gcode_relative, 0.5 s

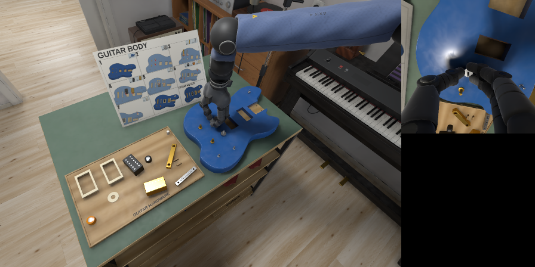R 777 -228 65, 0 0 -100, -94 -35 0, 5, tips 0 -18 176, 15 5 176, -15 13 179. Base. Camera 328 86 699, 51 -30 -81, -44 -90 5

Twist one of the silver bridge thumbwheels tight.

G91 G1 X-0.6 Y0.7 Z-0.4 A-0.4 B0.0 C-3.3 S0.0
M100 (index) 0.0 2.4 0.7
